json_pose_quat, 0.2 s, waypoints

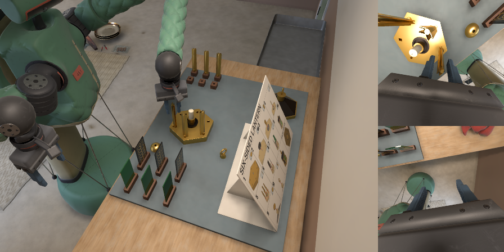R 272 -608 273, 0 0 -100, -28 -96 0, 72. L 571 -253 136, 0 0 -100, -98 -18 0, 30. Base. Camera 673 -1023 918, -4 66 -75, 100 2 -3
{"right": {"position": [0.272, -0.608, 0.273], "rotation": [0.000, -0.990, 0.140, -0.002], "gripper": 0.072}, "left": {"position": [0.571, -0.253, 0.136], "rotation": [0.000, -0.770, 0.638, 0.000], "gripper": 0.030}, "base": [0.000, 0.000, 0.000]}

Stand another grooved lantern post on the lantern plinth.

{"left": {"position": [0.572, -0.253, 0.170], "rotation": [0.002, -0.767, 0.641, 0.002]}}
